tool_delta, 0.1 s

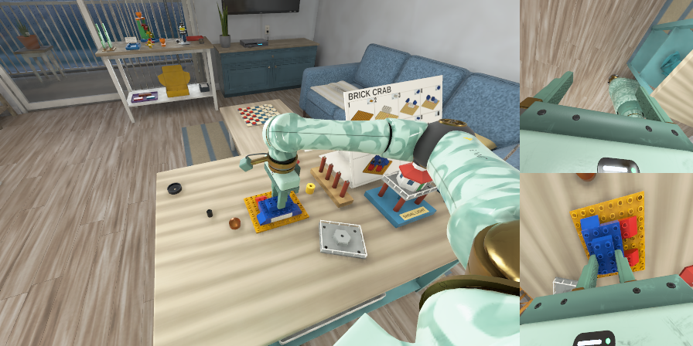R 51 438 382, 0 100 0, -33 0 94, 30. L -553 216 56, 0 100 0, 83 0 56, 110. Base. Camera 1279, 0 67 74, 100 0 0

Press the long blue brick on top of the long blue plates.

R499500514500500500470 L500500500 B500500500
